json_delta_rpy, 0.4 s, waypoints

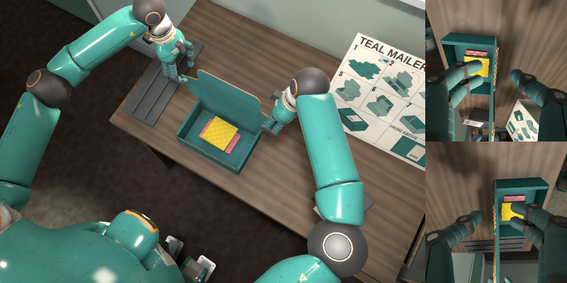R 577 -143 222, 1 22 -98, -100 2 -1, 37, tips 0 -27 145, 12 27 146, -12 26 147. L 587 142 222, 0 -22 -98, 100 1 0, 36, tips 0 28 145, 12 -26 147, -12 -25 147. Base. Camera 244 -221 1042, 23 22 -95, 50 -86 -8

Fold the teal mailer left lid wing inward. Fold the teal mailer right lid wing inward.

{"right": {"position": {"x": 1.0, "y": 2.0, "z": -31.0}, "grip": 0.23, "thumb": {"thumb_x": 0.0, "thumb_y": 3.3, "thumb_z": 0.0}, "index": {"index_x": 0.0, "index_y": -3.7, "index_z": 0.0}, "middle": {"middle_x": 0.0, "middle_y": -3.0, "middle_z": 0.0}}, "left": {"position": {"x": -0.7, "y": -1.9, "z": -30.8}, "rotation": {"roll": 0.0, "pitch": 0.0, "yaw": -1.0}, "grip": 0.18, "thumb": {"thumb_x": 0.0, "thumb_y": -8.9, "thumb_z": -1.2}, "index": {"index_x": 0.0, "index_y": 7.6, "index_z": -1.2}, "middle": {"middle_x": 0.0, "middle_y": 7.3, "middle_z": -1.2}}}
